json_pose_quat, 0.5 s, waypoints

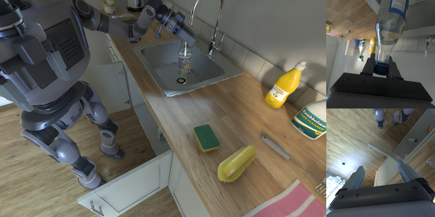R 320 -189 1210, 0 -1 -100, 0 100 -1, 94. L 546 352 1127, 86 5 -51, -5 100 0, 32. Camera 644 -352 1445, -20 63 -75, 94 33 2
{"right": {"position": [0.320, -0.189, 1.210], "rotation": [0.001, 0.000, -1.000, 0.004], "gripper": 0.094}, "left": {"position": [0.546, 0.352, 1.127], "rotation": [0.494, -0.022, 0.869, 0.014], "gripper": 0.032}}

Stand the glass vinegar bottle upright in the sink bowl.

{"left": {"position": [0.604, 0.427, 1.056], "rotation": [0.495, -0.021, 0.868, 0.020], "gripper": 0.000}}
